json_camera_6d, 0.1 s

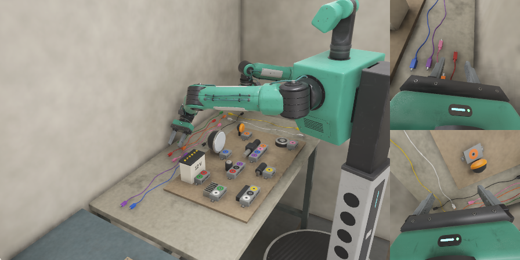R 280 -134 1829, 6 89 46, -76 34 -56, 110. L -103 69 1715, -39 88 -26, -83 -21 52, 50. Base. Camera 1740, -6 -89 -46
{"right": {"position": [0.280, -0.134, 1.829], "rotation": [0.653, 0.312, -0.690, -0.755, 0.340, -0.561], "gripper": 0.110}, "left": {"position": [-0.103, 0.069, 1.715], "rotation": [-0.405, -0.420, -0.812, -0.825, -0.215, 0.522], "gripper": 0.050}, "base": [0.000, 0.000, 0.000]}

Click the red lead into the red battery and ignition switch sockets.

{"right": {"position": [0.280, -0.135, 1.829], "rotation": [0.653, 0.312, -0.690, -0.755, 0.341, -0.560], "gripper": 0.110}, "left": {"position": [-0.107, 0.073, 1.713], "rotation": [-0.405, -0.420, -0.812, -0.825, -0.214, 0.522], "gripper": 0.020}, "base": [0.000, 0.000, 0.000]}
